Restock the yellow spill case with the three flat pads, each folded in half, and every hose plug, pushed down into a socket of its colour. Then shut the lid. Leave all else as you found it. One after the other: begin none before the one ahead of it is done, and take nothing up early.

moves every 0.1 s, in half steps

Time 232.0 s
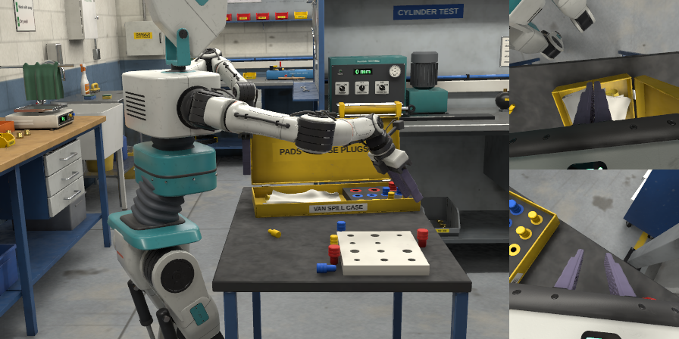C513 R615625681553582523540500408042e537563604 L492619741500600500499500600003e461531807

R495502411500510500500
R496504409500512502500
R496506409500510502500
R495508411500508500500
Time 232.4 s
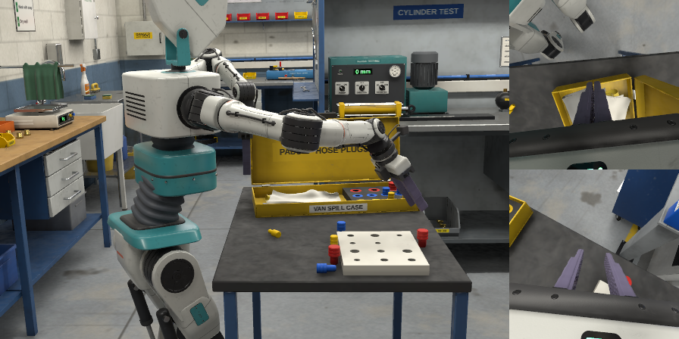C513 R614626664554582519533500406042e528560593 L492619741500600500499500600003e461531807

R495512413500508500500
R495522421
R493534435
R497542460
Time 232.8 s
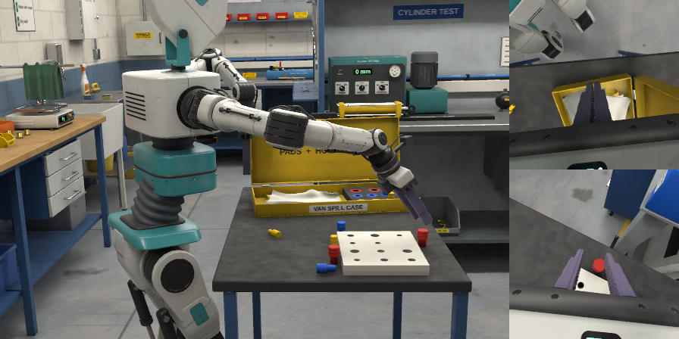C513 R612631644555582517529500404042e520557585 L492619741500600500499500600003e461531807

R501544484
R502538498
R502526500
R502512500
